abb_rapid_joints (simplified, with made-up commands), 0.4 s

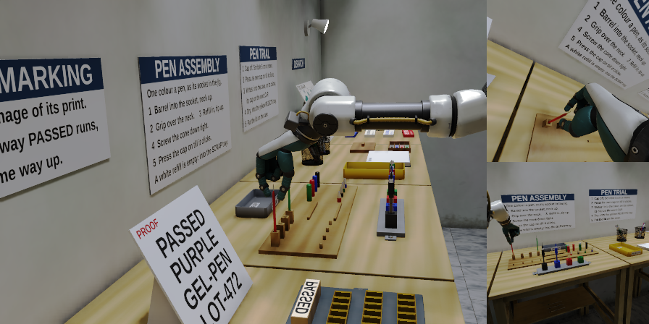R joints 39 -10 53 -27 -54 29, 665 -168 124, 8 -3 -100, 95 -29 8, 7, tips 15 31 125, 16 62 125, 6 44 75, -10 40 66, -21 39 59. Torso joints 457. Base. Camera 381 800 394, 33 -92 -20, -94 -33 -5
MoveAbsJ [38.5,-10.1,52.6,-27.2,-53.7,29.3], v10, fine, tool0;
g_MoveTo 7.3;
Set_thumb [14.7,31.0,124.5];
Set_index [15.7,62.5,125.0];
Set_middle [6.5,44.0,74.6];
Set_ring [-9.7,39.9,65.9];
Set_little [-21.2,39.0,59.5];
Set_torso [456.7];
Set_base [0.0,0.0,0.0];

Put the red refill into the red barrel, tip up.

MoveAbsJ [38.6,-10.2,52.6,-27.3,-53.6,29.3], v10, fine, tool0;
g_MoveTo 0.5;
Set_thumb [14.7,37.0,124.5];
Set_index [15.7,59.5,126.0];
Set_little [-20.9,39.0,59.5];
Set_base [-0.1,-0.2,0.0];
